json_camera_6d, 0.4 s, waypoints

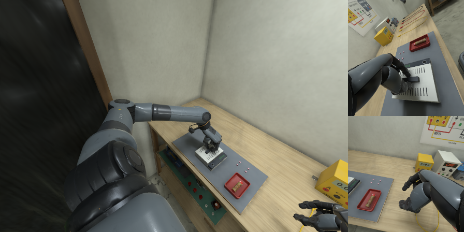R 386 290 382, -29 45 84, 88 -22 42, 16, tips 17 24 123, 25 69 125, 6 44 75, -13 40 67. L 203 180 713, -1 80 60, -89 -28 36, 5, tips 15 -31 123, 25 -59 125, 6 -45 64, -14 -43 56. Base. Camera 655, 0 -78 -62
{"right": {"position": [0.386, 0.290, 0.382], "rotation": [-0.377, -0.863, 0.336, 0.881, -0.222, 0.417], "gripper": 0.016, "thumb": [0.017, 0.024, 0.123], "index": [0.025, 0.069, 0.125], "middle": [0.006, 0.044, 0.075], "ring": [-0.013, 0.040, 0.067]}, "left": {"position": [0.203, 0.180, 0.713], "rotation": [-0.452, 0.535, -0.714, -0.892, -0.278, 0.356], "gripper": 0.005, "thumb": [0.015, -0.031, 0.123], "index": [0.025, -0.059, 0.125], "middle": [0.006, -0.045, 0.064], "ring": [-0.014, -0.043, 0.056]}, "base": [0.000, 0.000, 0.000]}

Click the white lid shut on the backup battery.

{"right": {"position": [0.386, 0.290, 0.382], "rotation": [-0.377, -0.864, 0.336, 0.881, -0.222, 0.418], "gripper": 0.016, "thumb": [0.016, 0.024, 0.123], "index": [0.025, 0.069, 0.125], "middle": [0.006, 0.044, 0.075], "ring": [-0.013, 0.040, 0.067]}, "left": {"position": [0.206, 0.159, 0.692], "rotation": [-0.452, 0.535, -0.714, -0.892, -0.278, 0.356], "gripper": 0.024, "thumb": [0.016, -0.018, 0.123], "index": [0.026, -0.074, 0.125], "middle": [0.006, -0.043, 0.072], "ring": [-0.014, -0.040, 0.065]}, "base": [0.000, 0.000, 0.000]}
